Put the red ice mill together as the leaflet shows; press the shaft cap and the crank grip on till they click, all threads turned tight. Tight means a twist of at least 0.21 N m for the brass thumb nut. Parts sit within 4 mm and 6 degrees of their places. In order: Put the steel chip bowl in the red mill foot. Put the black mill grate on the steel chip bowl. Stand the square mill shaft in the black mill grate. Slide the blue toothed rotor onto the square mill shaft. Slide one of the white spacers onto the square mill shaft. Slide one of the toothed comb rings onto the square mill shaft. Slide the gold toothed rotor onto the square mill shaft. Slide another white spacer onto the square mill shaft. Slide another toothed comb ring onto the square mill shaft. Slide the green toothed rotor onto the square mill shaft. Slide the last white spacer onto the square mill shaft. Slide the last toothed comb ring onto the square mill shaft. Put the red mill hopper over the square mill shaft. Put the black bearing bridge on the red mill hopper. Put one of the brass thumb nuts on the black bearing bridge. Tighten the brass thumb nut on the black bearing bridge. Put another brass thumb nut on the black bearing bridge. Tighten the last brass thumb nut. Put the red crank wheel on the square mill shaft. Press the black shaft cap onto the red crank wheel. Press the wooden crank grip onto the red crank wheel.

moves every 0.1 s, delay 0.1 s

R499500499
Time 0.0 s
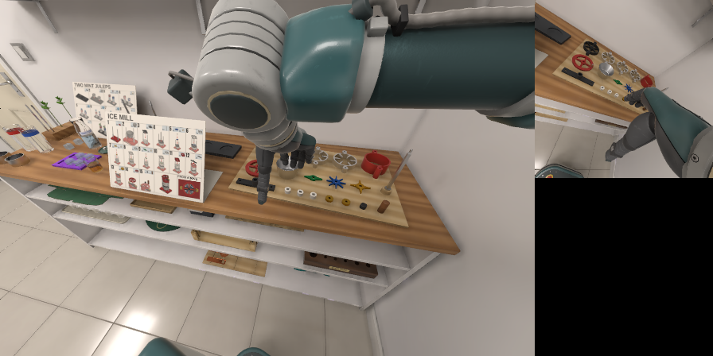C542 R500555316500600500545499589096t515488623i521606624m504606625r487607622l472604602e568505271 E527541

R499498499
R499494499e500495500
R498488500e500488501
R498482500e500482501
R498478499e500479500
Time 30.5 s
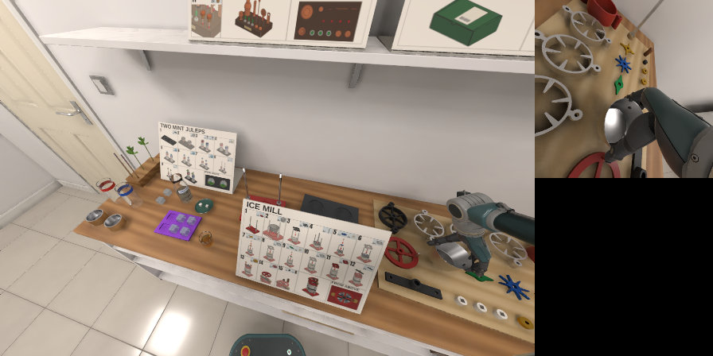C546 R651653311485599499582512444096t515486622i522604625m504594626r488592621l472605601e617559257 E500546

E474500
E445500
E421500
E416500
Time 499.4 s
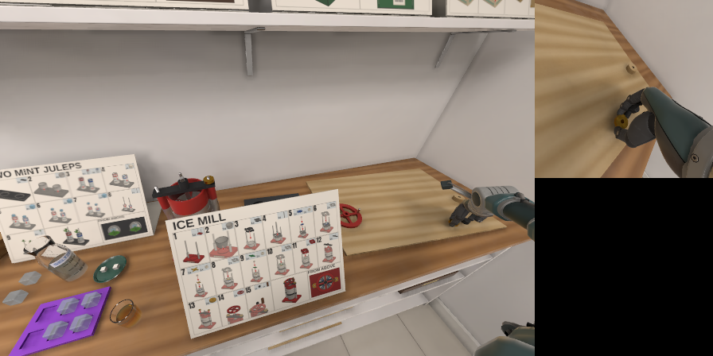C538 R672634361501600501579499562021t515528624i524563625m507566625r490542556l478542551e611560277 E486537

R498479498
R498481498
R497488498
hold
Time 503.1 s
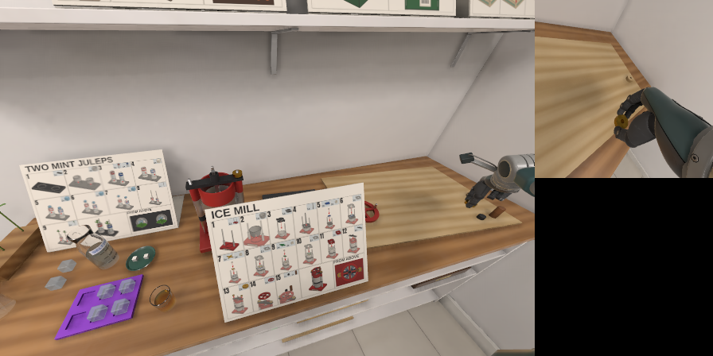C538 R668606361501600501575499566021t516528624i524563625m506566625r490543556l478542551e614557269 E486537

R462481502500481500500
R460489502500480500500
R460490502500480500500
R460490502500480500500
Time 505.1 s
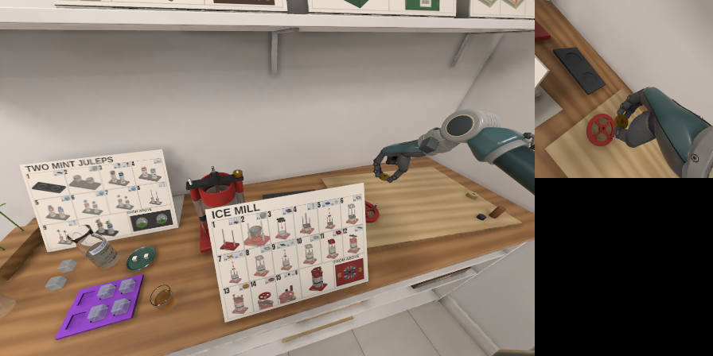C538 R587584367501600501448500585021t516528624i524563625m506566625r490543556l478542551e614556268 E486537

R455489496500481501500
R453488495499481501500
R452488494500480500500
R451488493500480500500
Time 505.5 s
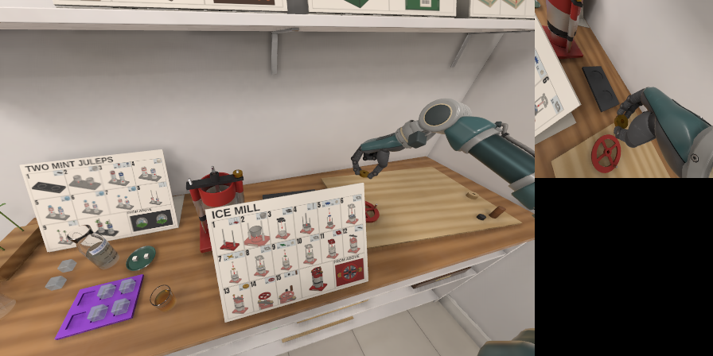C538 R569580365500600500426500568021t516528624i524563625m506566625r490543556l478542551e611554275 E486537

R450489492500480500500
R449488491500480500500e487485521
R449488490500480500500e486481521
R449486490500481501500
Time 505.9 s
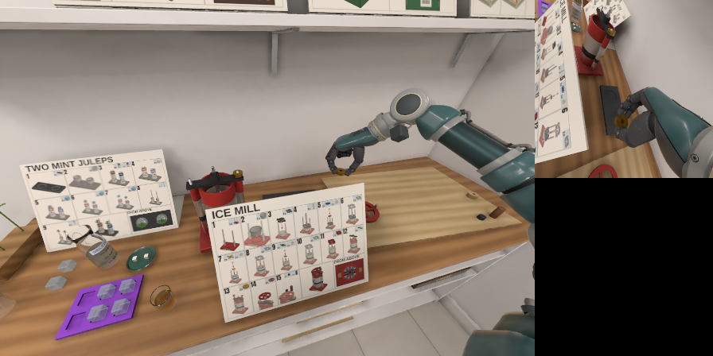C538 R549576362501600501410500544021t516528624i524563625m506566625r490543556l478542551e607551284 E486537

R449489490499481501500
R449489491499480501500
R450488490500480500500
R450488490500480500500
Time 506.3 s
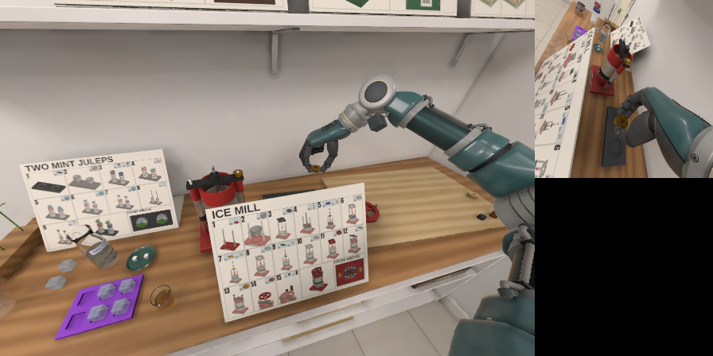C538 R528571359500600500401500517021t516528624i524563625m506566625r490543556l478542551e599546294 E486537

R450488490500480500500e471489527
R450489491500481501500e469488526
R450488491500481501500e466490526
R451489491500480500500e462492526
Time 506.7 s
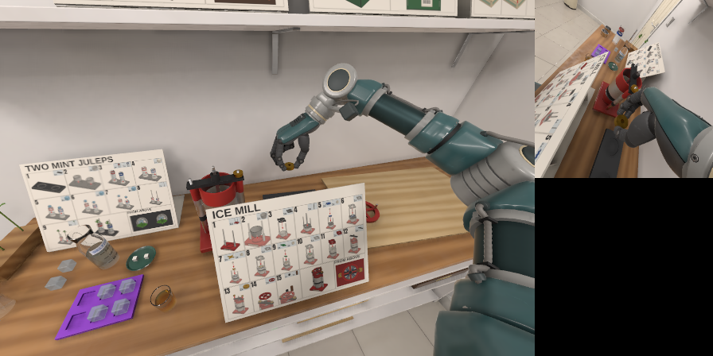C538 R508566355500600500401500489021t516528624i524563625m506566625r490543556l478542551e588541305 E486537

R451490491500480500500t500512497m500493497e459492525
R451490492500480500500e456493523
R451490492500481501500e454494521
R451491493500481501500e450494519
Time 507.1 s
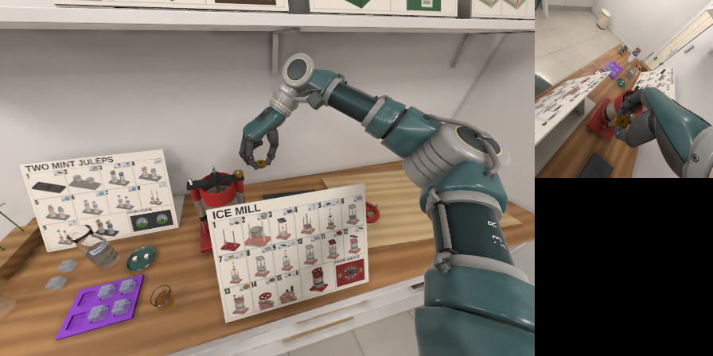C538 R488562352500600500408500462021t515528624i524563625m506565624r490543556l478542551e571538315 E486537

R451492494500480500500e445494516
R451493496500480500500e439494514
R451494497500480500500e437497509
R452495497500481500500e433497505
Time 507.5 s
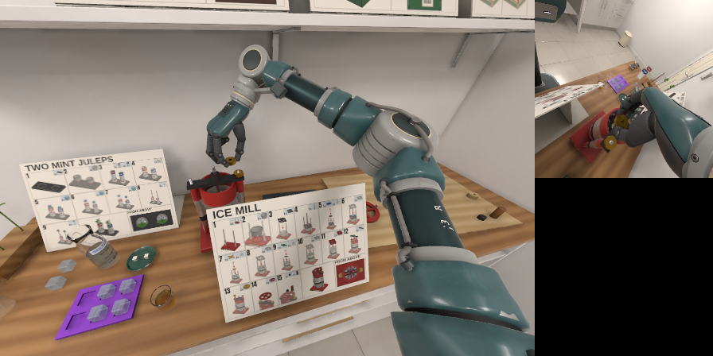C538 R469559351500600500422500437021t515528624i524563625m506565624r490543556l478542551e549535322 E486537

R453497498500481500500e428496499
R457498498500483500500
R461500498501484500500
R468505498501486500500
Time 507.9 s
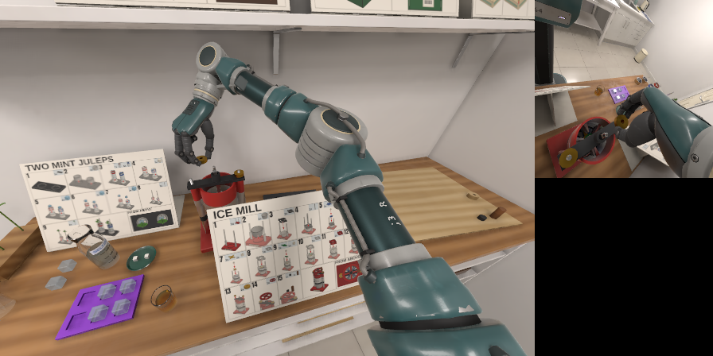C538 R451558351500600499441499420021t515528624i524563625m506565624r490543556l478542551e521533321 E486537

R474516498500489500500
R483524498500493500500
R492525498
R499518499
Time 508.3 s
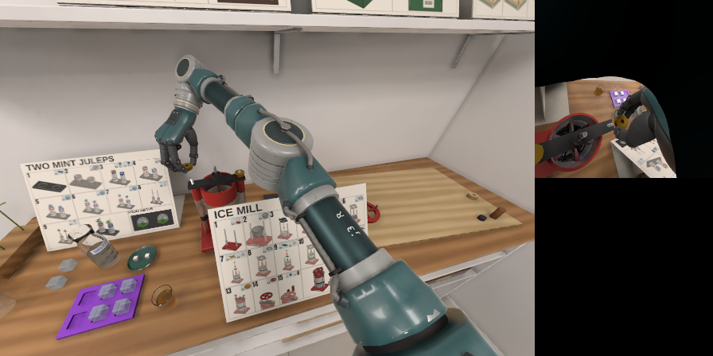C538 R441564351500600499453499412021t515528624i524563625m506565624r490543556l478542551e500536315 E486537

R502509498
hold
hold
hold
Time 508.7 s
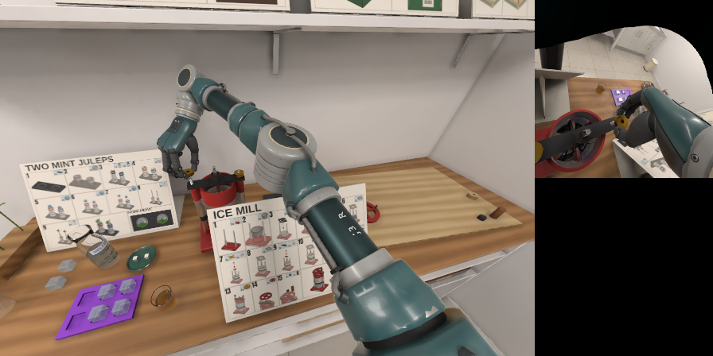C538 R441568351500600500453500412021t515528624i524563625m506565624r490543556l478542551e502538317 E486537

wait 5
R501500498
R502500498
hold
hold
R501500498
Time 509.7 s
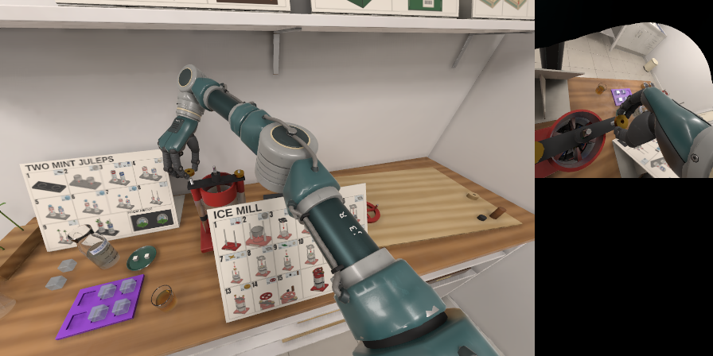C538 R441568351500600500453500412021t515528624i524563625m506565624r490543556l478542551e502538317 E486537

hold
R501501497501500500500
R501502495502500499500
R502503495
R502504495
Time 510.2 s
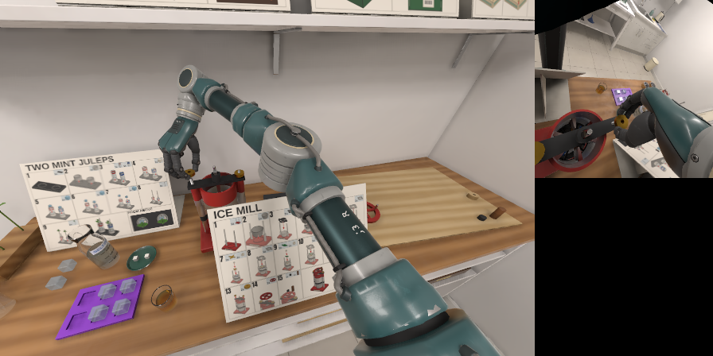C538 R442569351501600501453501412021t515528624i524563625m506565624r490543556l478542551e504539318 E486537

R501504497
R500504498
R499505498
R500508498t500514496m501495498
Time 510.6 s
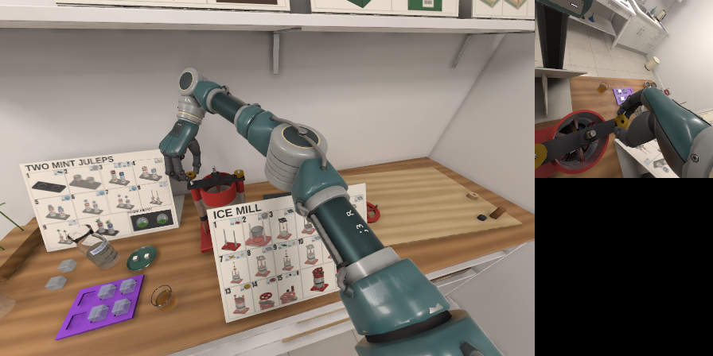C538 R442570350501600501453501412021t515528624i524563625m506565624r490543556l478542551e507540319 E486537

R499510498
R499511499e501503500
R499509499
hold
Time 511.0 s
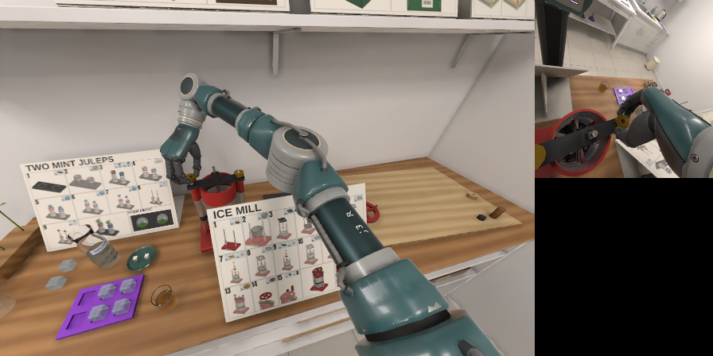C538 R442573350501600501453501412021t514528624i524562625m507566624r490543556l478542551e507541320 E486537

hold
R500500498t502513497m499493498
hold
hold
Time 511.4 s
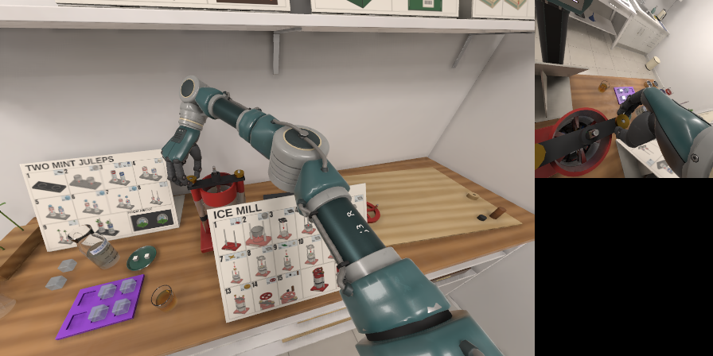C538 R442574350501600501453501412021t514529624i524563625m507566624r490543556l478542551e508541320 E486537

hold
hold
hold
Rt503513497m500492497
hold
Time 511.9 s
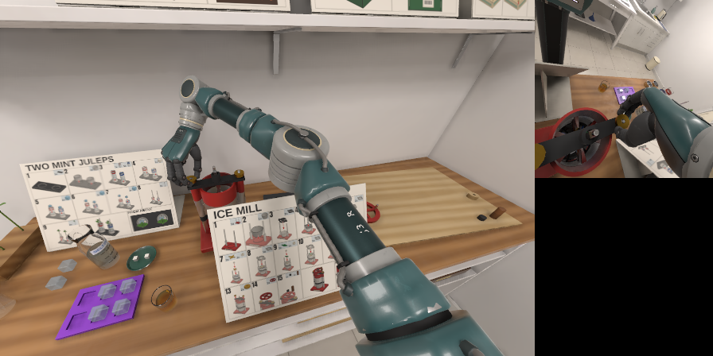C538 R442574350501600501453501412021t515529624i524563625m506566625r490543556l478542551e508541320 E486537

hold
hold
hold
hold
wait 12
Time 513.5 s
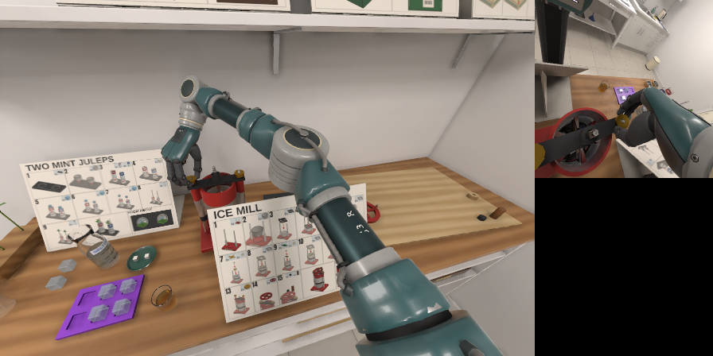C538 R442574350501600501453501412021t515529624i524563625m507566625r490543556l478542551e508541320 E486537

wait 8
Rt503513496
hold
hold
hold
hold
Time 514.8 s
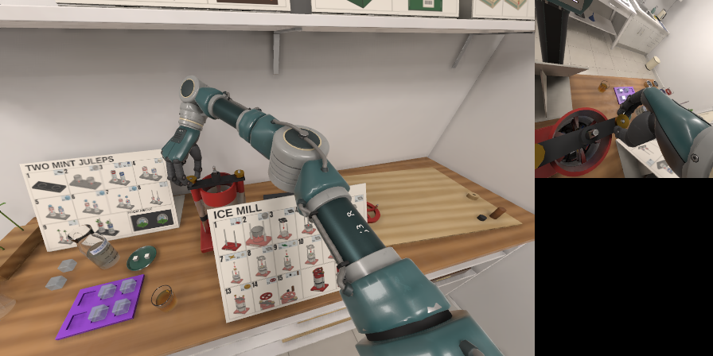C538 R442574350501600501453501412021t516529624i524563625m507566625r490543556l478542551e508541320 E486537

hold
hold
hold
hold
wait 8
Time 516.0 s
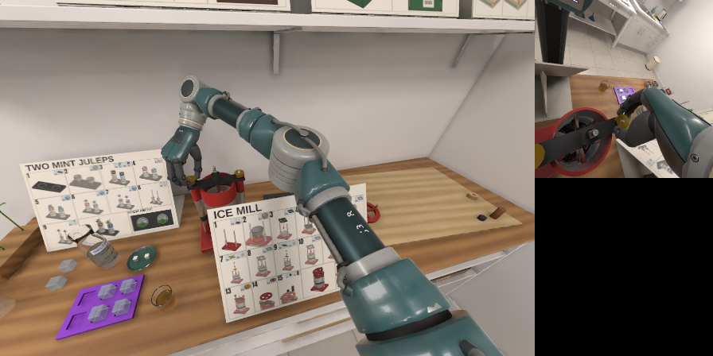C538 R442574350501600501453501412021t516529624i524563625m507566625r490543556l478542551e508541320 E486537

hold
R500500498501500498500
R500501498501500496500
R500501498501500495500
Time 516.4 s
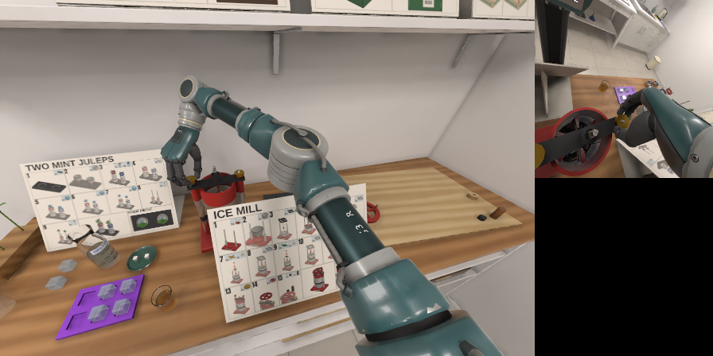C538 R442574350503600502453503412021t517529624i524563625m507566625r490543556l478542551e508541320 E486537

R500502498501500496500
R500501498
R500501498500500499500
hold
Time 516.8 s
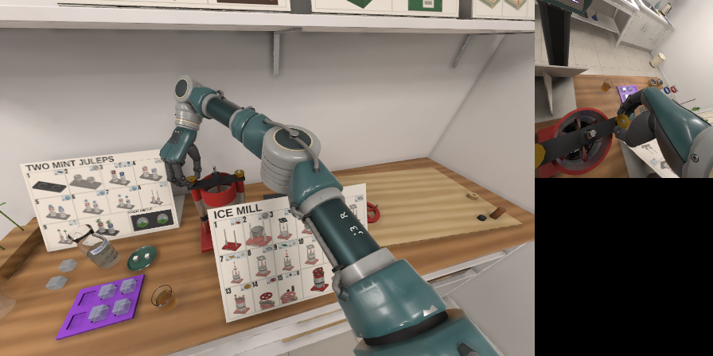C538 R442574350507600502453506412021t516529624i524563625m507566625r490543556l478542551e504540318 E486537

hold
hold
hold
hold
hold
Rt501513497i499495499
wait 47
Rm499492497
hold
hold
hold
hold
hold
hold
hold
hold
hold
hold
hold
hold
hold
hold
hold
hold
hold
hold
hold
hold
hold
hold
hold
hold
hold
hold
hold
hold
hold
hold
hold
hold
hold
hold
hold
hold
hold
hold
hold
hold
hold
hold
R500501499500508504500
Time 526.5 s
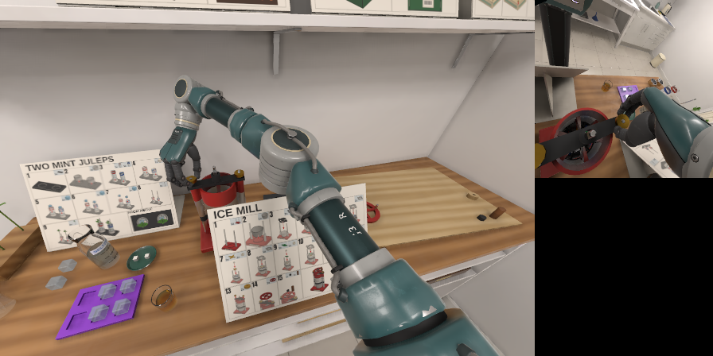C538 R442574350508600502453506412021t516529624i524563625m506566625r490543556l478542551e503540318 E486537

R501501499500517508500t501518494i499493498m500489495
R501500499500532507500t500520494i499492498e560503515
R500500499500546503500m500489495
R500500499500555501500t501518494m500488494
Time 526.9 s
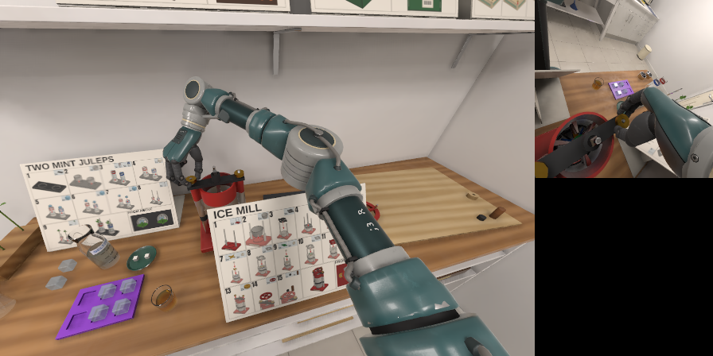C538 R442575350501600502434502425020t516530624i524563625m506566625r490543556l478542551e517541323 E486537

R499500499501557501500e555482498
R499500499501554502500e543469491
R499500499501551502500e528459486
R499500499500548501500
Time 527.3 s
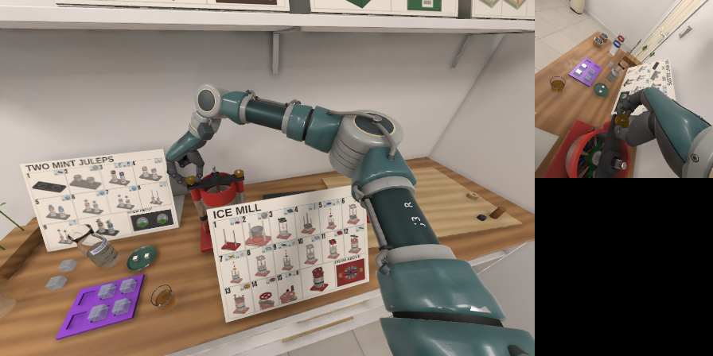C538 R442575350501600501400502491020t516530624i525564625m507567624r490543556l478542551e539533323 E486537

R499500499500547501500e499452479
R499501499501547501500
R499501499501547500500
R500501499501547500500
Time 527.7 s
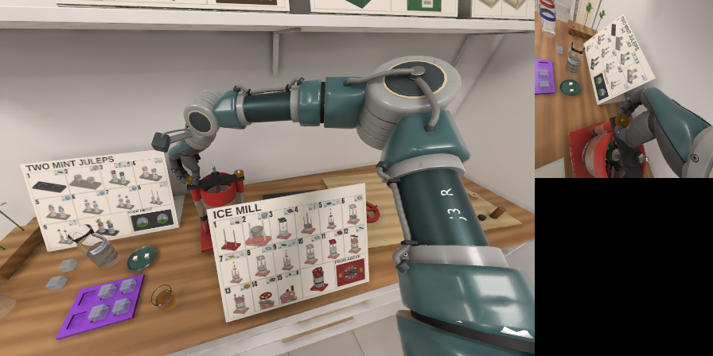C538 R441575350500600501417500555020t516530624i525563625m507567624r490543556l478542551e540514314 E486537

R500501499500550500500t502518495i498491498e465480485
R500501499500554500500e465502499
R500501499500557500500e459512504
R501502499500558500500
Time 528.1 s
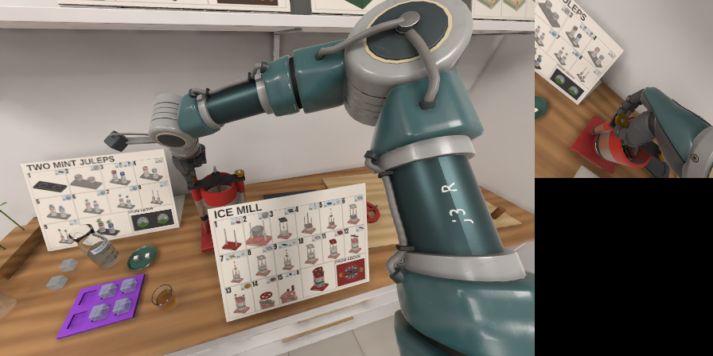C538 R442575350500600500472500596020t516530624i525564626m507566624r490543556l478542551e528505308 E486537

R500502498500557499500
R500502498500557499500e451528503
R501502497500548499500e463539511
R501502497499534500500e476535511
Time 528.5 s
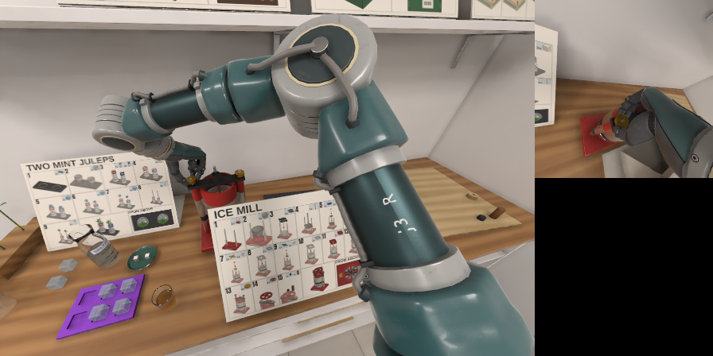C538 R442574351499600502550499587020t517530624i525563626m507566624r490543556l478542551e509511308 E486537

R502502497499518500500
R502502497499507499500
hold
R501502497t500519494i498491497m499489496
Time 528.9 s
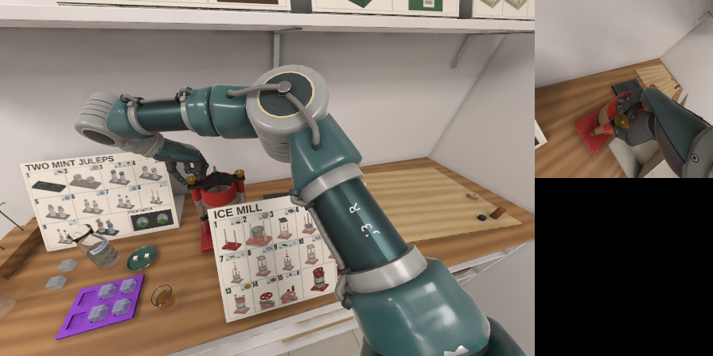C538 R442574350500600503575498567020t517529624i525563626m507565624r490543556l478542551e502519309 E486537

hold
hold
hold
hold
hold
hold
hold
Rt499519494
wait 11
Rt498519494m499490496
hold
hold
R501501497498499500500t499511497i499494499m500494498e500507504
R500500498498497500500t500502500i500499500m500499500e502509506
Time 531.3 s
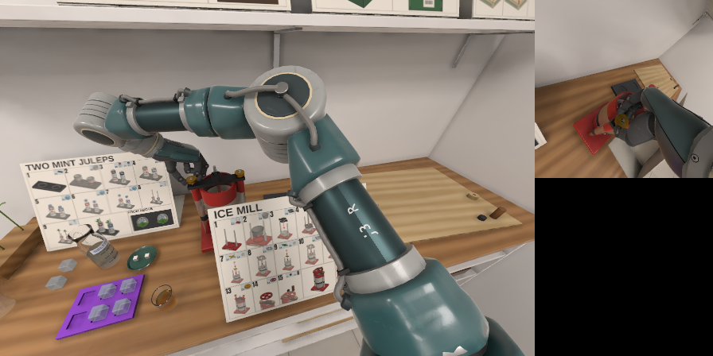C538 R442574351500600503575498566020t517529624i524563626m506565624r490543556l478542551e502519309 E486537

R500501498499491500500t500499500i500501500m500501500e508509508
R500501498499483500500t500498500i500501500e516509511
R500500498499467500500t500498500i500502500m500502500
R500499499499452500500t500498500i500502500m500503500
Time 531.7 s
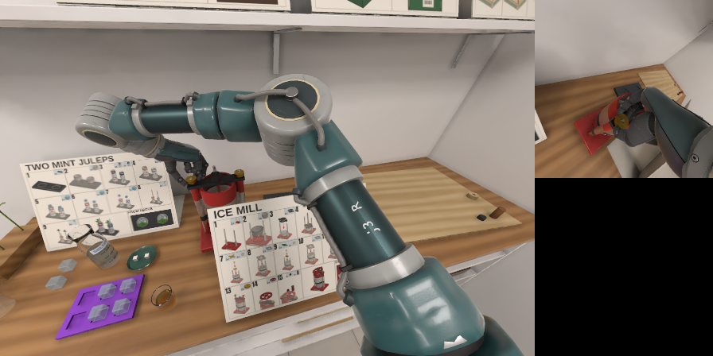C538 R441574350501600502566498575024t517527624i525565626m506567625r490543556l478542551e505522312 E486537

R501499498500444500500t499495500i499507499m500506500r500498502l500499502
R501499498500442501500t498495500r500499504l501498503
R500499498500442501500t498497500i499504499m500502500r500498507l501498506
R500499499500442500500m500499500l500499503e549519510
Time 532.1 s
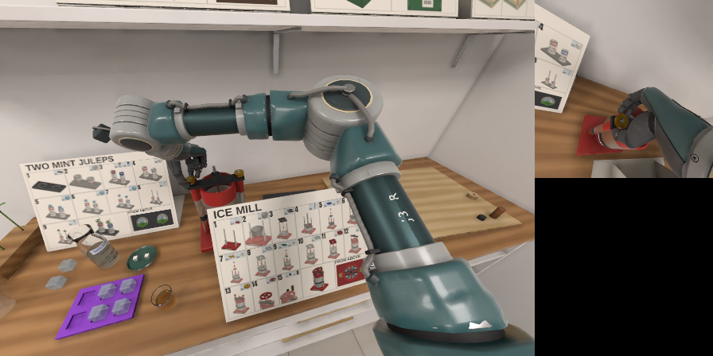C538 R441574350501600501499499600034t517523624i524571625m506572625r490542558l478541553e524523318 E486537

R500499499500444500500i500499500r500500504l500500502
R500499499500446501500r500500502l500500502
R500500499499448501500r500500502e522528507
R500500499499450501500
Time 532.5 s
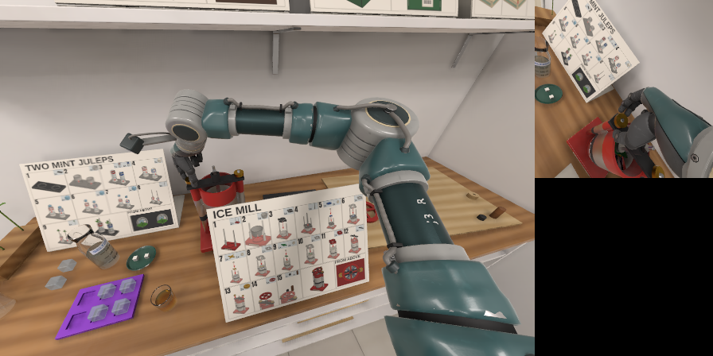C538 R441574350501600501428500570035t515522624i524571625m506571625r490541564l478540557e540532322 E486537

R499498499499451501500r500500502l501500501
R499499499499451501500r500499501l501500501
R499500499500449500500
R500501499500446500500l500500501
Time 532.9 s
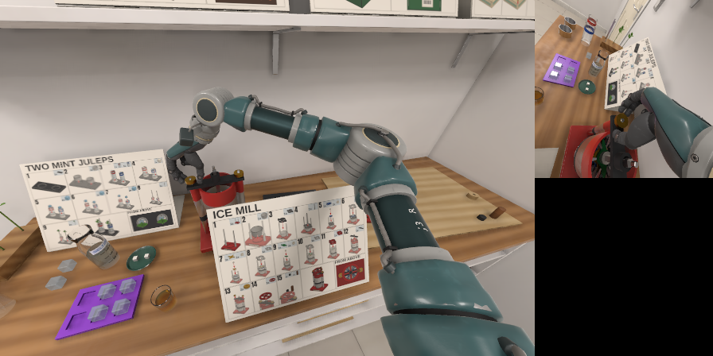C538 R441574350501600501400501507034t515522624i524571625m506571625r490541566l479540558e540543325 E486537

R499500499500447500500t500504500i500497500m500498501
R499500498500459501500t500505500i500496500m500496501
R499500498500474500500t500505500i500496500m500496500
R501500499500488500500t500505500i500495500m500494500
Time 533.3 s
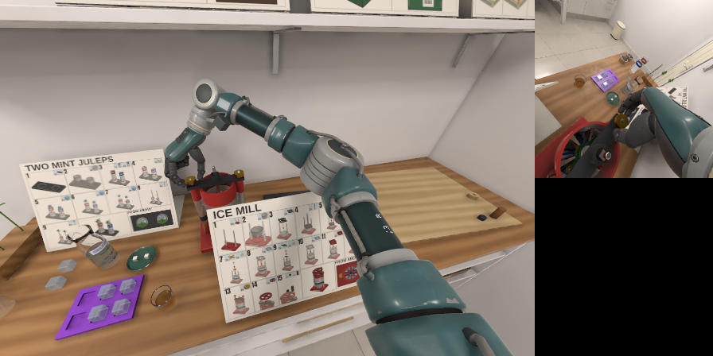C538 R442574350500600501419500442029t515525624i524569625m506570626r490540566l478540559e525549325 E486537

Rt500504500i500496500m500494500
Rt499500500i500495500m500499500
R500500499500501499500t500504499i499498500m500497499
R500500499t501513496i499495498m500493496r500501498l501500498
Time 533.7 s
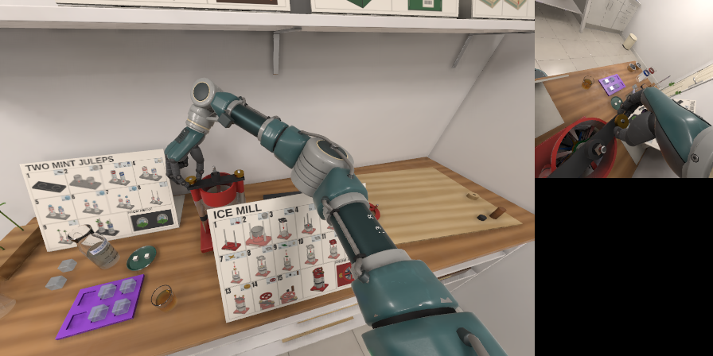C538 R442574350499600501426500433023t515527625i524565626m506566626r490540566l478540559e521549324 E486537

R500500499501503499500t502521493i499492497m500489495r500500497
R499499498501509500500t501518494m500490496l501500497
R499499498500519500500t501513496i499494498m499492497r500500497
R500499499500535500500r500500497l501500498e534497503
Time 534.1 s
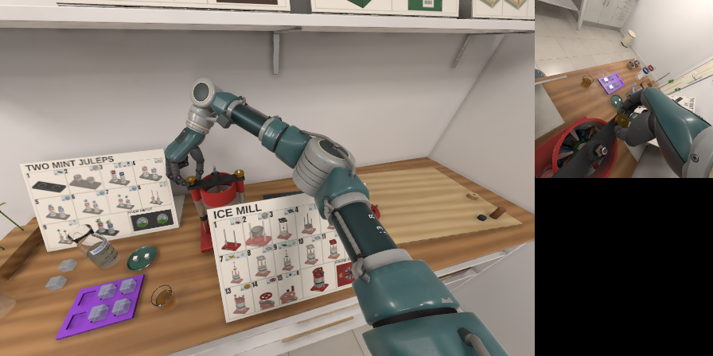C538 R442575350500600501422501438020t516530624i524564625m507566625r490540563l479540557e523549325 E486537

R500499499500549500500l500500498
R500499499501553500500t501515496m500491497r500500497l500500498
R499499499501552501500t501517495i498492498m500489496l500500498
R499499499501550500500t501519494i498490497m500488496r500501497l500501498e518472494
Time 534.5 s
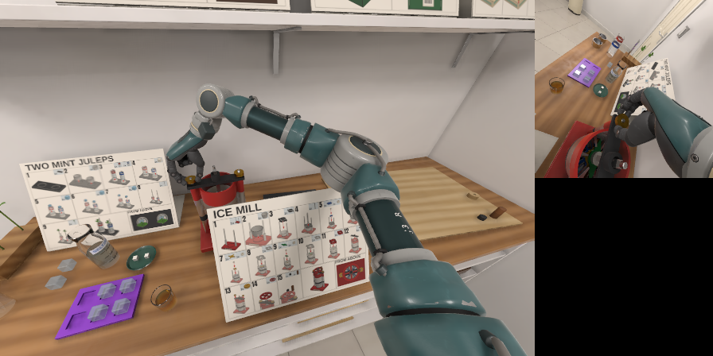C538 R442574350501600501400501492020t516530624i524565625m506567625r490540560l479540555e538546325 E486537

R499499499500549501500l500501498
R499499500500550500500r500501498l500501498
R499499500500552500500r500501499
R499499500500553500500e473472493
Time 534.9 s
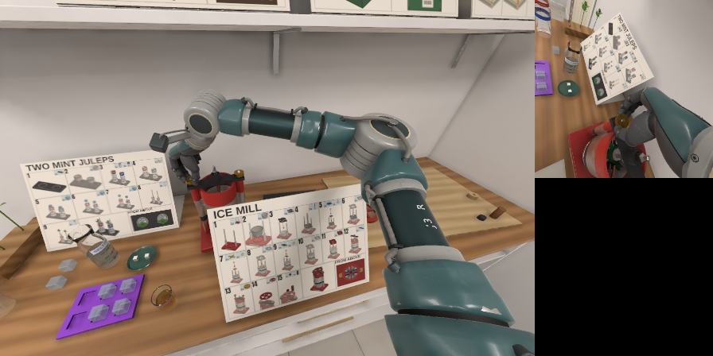C538 R441575350500600501419500558020t516530624i524564625m506566625r490541557l478541552e543535323 E486537

R499500500500555500500
R499500499500557500500t500518494r500501499l500501499
R500500499500559499500t499513496i499494498m500492497e447485489
R500500499500559499500r499501499
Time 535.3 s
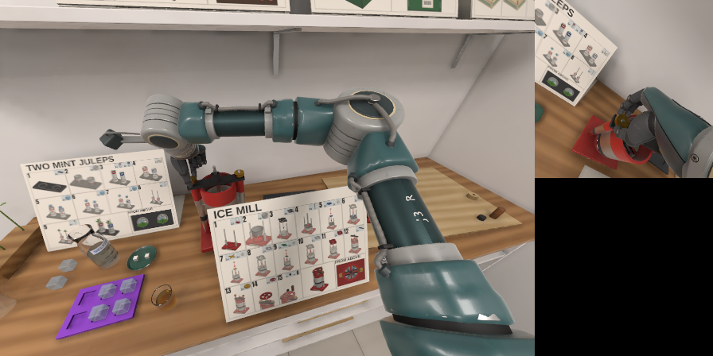C538 R441575350499600500482499598020t516530624i524564625m506566625r490542557l478541551e529525320 E486537

R500500499500558499500r499501499
R500500499500553500500e451515492
R501500498500539499500i499495499r500501500
R501500498500524499500t500516496i499494499m499491497
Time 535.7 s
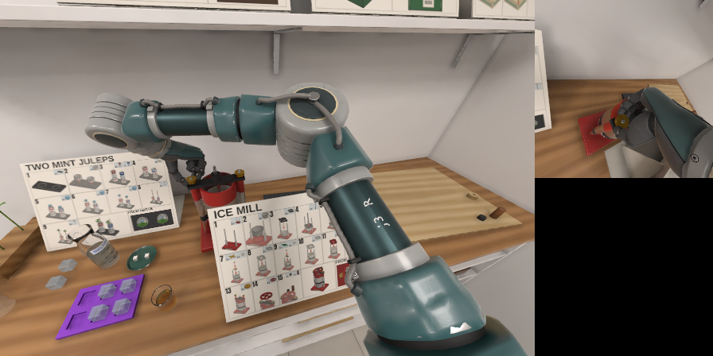C538 R441574351499600501559500581021t515529624i524564625m507566625r490543555l478542550e509525315 E486537

R501500497t501518494i499493498m499490496
R501500497500503500500t501520494i499492498m499489496
Ri499491497
R501500498
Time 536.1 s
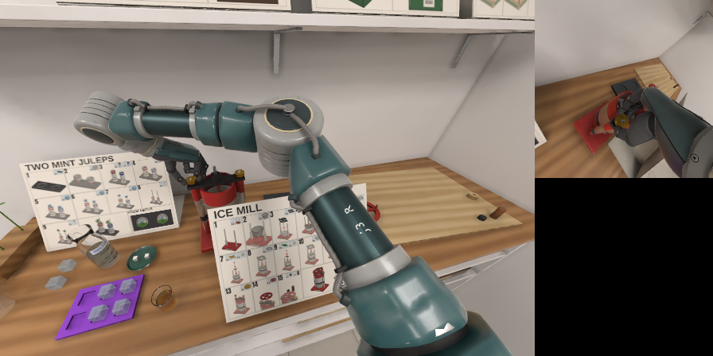C538 R441574350500600501575499566020t516529624i524564625m506566625r490543556l478542550e503527314 E486537

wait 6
R501500498500498500500t500515495i498494498m500492497
R500500498500496500500t500505499i499498499m500497499
R500500498500491500500t500499500i500501500m500501500
R500500498500482500500t500499500m500501500
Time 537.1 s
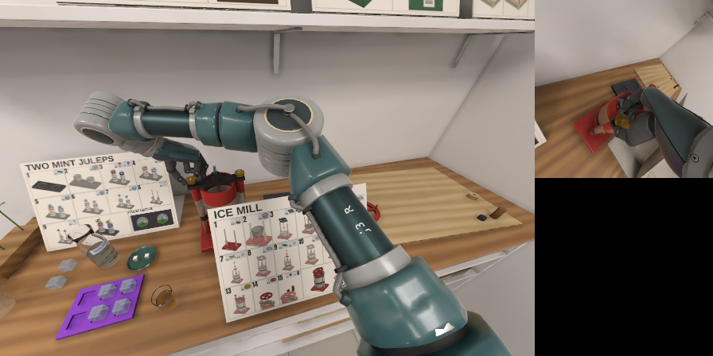C538 R441574350500600501574499567021t516529624i524564625m506566625r490543556l478542550e503527314 E486537

R500500499500466500500t499498500i500501500m500502500
R500499499500451501500t499498500i500502500m500502500
R501499498500444501500t499495500i500504500m500505500r500499501l500499501e553498513
R501499498500442500500t498495500i500505500r500499502l501497503
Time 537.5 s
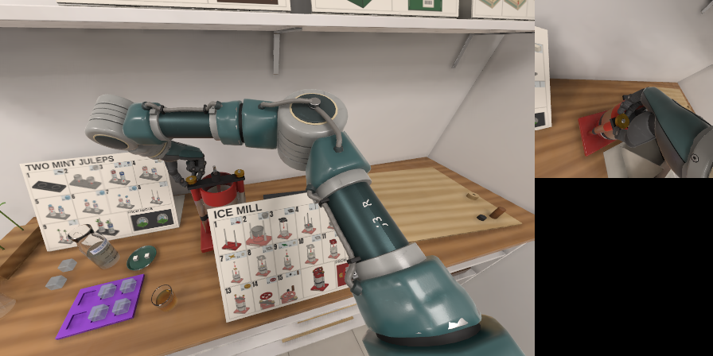C538 R441574350500600501539499592026t517526624i524567625m506569626r490543556l478542550e514526317 E486537

R500499498500441500500i500503500m500502500r500498506l500499504
R499499499500441500500t499499500r500499504l501498504e548520509
R500499499500444501500r500497504l501499505
R500499498500446501500r500498504e532523505
